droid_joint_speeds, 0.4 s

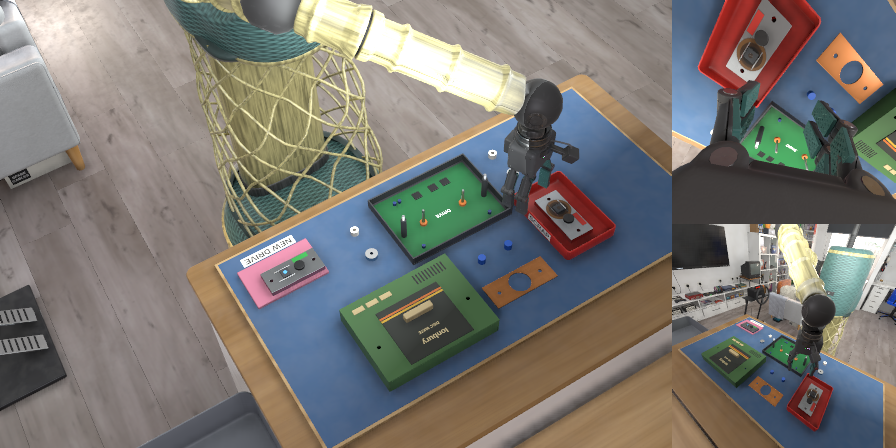R joints 115 1 47 69 -48 -65 28, 868 112 129, 0 0 -100, 35 -94 0, 70. Torso joints 678. Camera 1656 -651 1429, -56 25 -79, 51 85 -9

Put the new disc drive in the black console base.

[0.14, 0.44, -0.01, 0.55, -0.23, 0.11, -0.52, 0.38, 0.000]
